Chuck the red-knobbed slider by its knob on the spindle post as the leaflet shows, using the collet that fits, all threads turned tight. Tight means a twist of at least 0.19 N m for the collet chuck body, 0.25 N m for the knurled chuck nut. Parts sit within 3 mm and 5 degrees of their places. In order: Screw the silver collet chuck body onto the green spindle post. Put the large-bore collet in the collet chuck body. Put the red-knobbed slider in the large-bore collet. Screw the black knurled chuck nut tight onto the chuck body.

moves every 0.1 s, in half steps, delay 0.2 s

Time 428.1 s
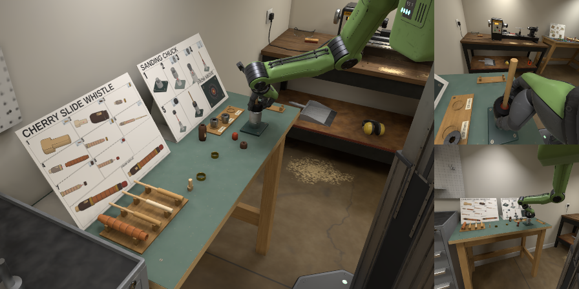C533 R537661556477590536588504547044t515516624i525575626m506575626r490541558e596601531

R506498511490424500500t500495500i499502500m500502500
R505500514490398500500t500493500i500508500m500508500r500499504
R504500512493386498500t500496500r500499506
R502500509496384498500t500499500i500504500m501504500r500499506
R499500508497384500500r500500504
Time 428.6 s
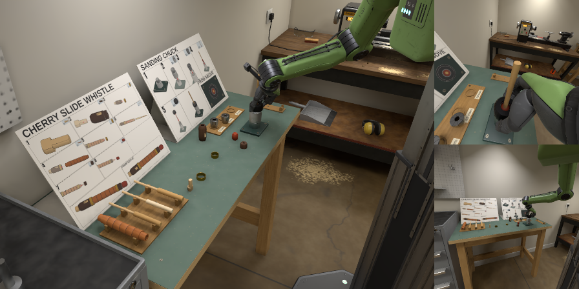C533 R537661557463592510542507590060t514509624i524583626m506583626r490540561e612592544

R498500507498384497500t501506500i500497500m501495500r500500503
R495500506496386495500m500495500
R492500506496388495500t500505500i500497500m500494500
R492502506496396501500t500504500i500496500m500494500
R494500505498408507500t500504500i500495500m500494500
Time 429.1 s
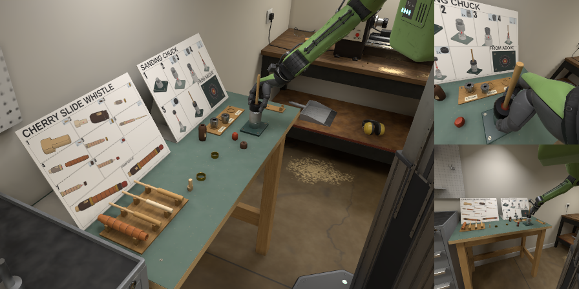C533 R537661557476593473445510583051t515514624i524581626m506579626r490540566e616565564

R496500505501426512500t500504500i500494500m500499500
R500498503502446513500t500499500i500494500
R500500500500488503500i500493499
R499500498497530492500t500506499i500495499m500495499r500500499
R500500497499562488500t501521497i499489498m499489497r500500497
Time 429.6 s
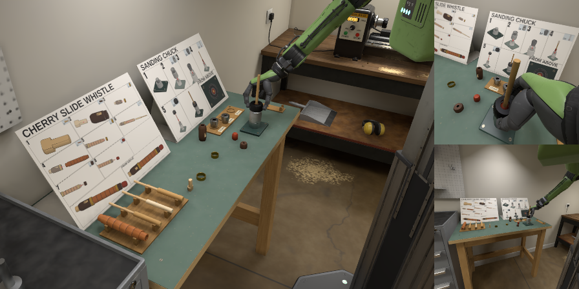C533 R537661557488592463409505542047t515514625i524576626m506577626r490540566e612561566

R506498495500582490500t503533492i498484496m499484495
R509498496502598496500t504537490i498483496m499484495r500500497
R508498494504608502500t505536489i498482495m500483494r500500497
R510498493504614505500
R506498491502614503500t506536489r500500497
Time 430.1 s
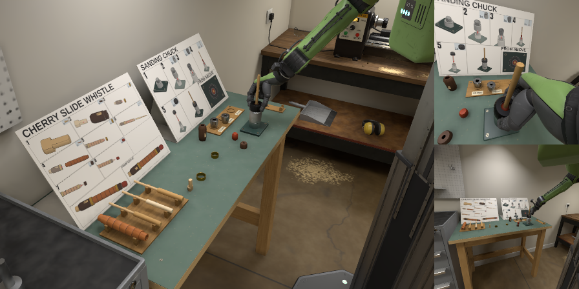C533 R537661557470593478462509592042t513516624i524573625m506574625r490540562e617570562

R503498490503614500500r500501497
R502498489503614500500
R499498488506614501500r500501497
R496498491508610501500t504527494i498486497m499487496r500500498
R496498491510592500500t501509499i499495499m500495499r500499500
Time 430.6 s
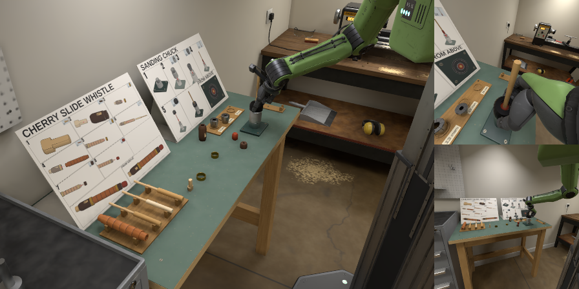C533 R538661556465592518559507580042t515517624i525574625m506574625r490541558e608596540

R495498494512568499500t499499500i500501500m500501500r500500502
R498498497507538500500t498497500i500501500m500502500r500500502
Rt498496500i500502500m500502500
R501498502500502500500t499495500i500502500m500503500
Rt500494500i499508500m500508500r500499503
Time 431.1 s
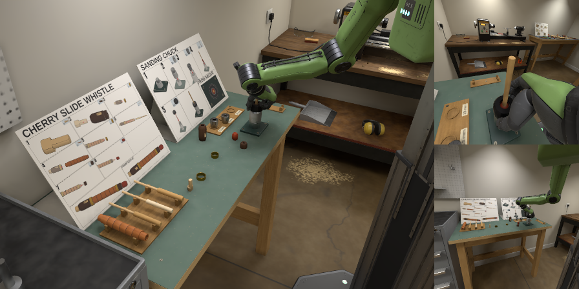C533 R537661555480590539591503541048t515514624i525577626m506577626r490541559e594602530

Rt501496500i499506500m500506500r500499505
Rt501499500r500500505
R501500502500496500500r500500504
R504498505496478501500
R505498506492452499500
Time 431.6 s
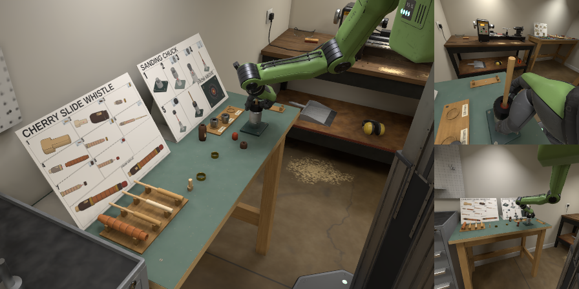C533 R537661556480590539591503541059t515509624i524584626m506584626r490540565e594602531

R507498510489422498500
R507500510489398498500
R504500509492388499500
R502500509494386499500
R498500507496384498500
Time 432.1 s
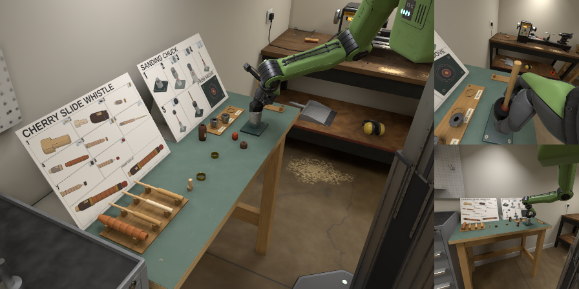C533 R538661557463592510542507591059t515510624i524584626m506584626r490540566e612592545

R495500506496384498500t500504500i500497500m500495500
R494500505495386496500t500505500i500496500
R494500505495388496500t500505500i500496500m500494500
R491500504496396501500t500504500i500495500m500494500
R492500506498408507500t500504500i500495500m500494500
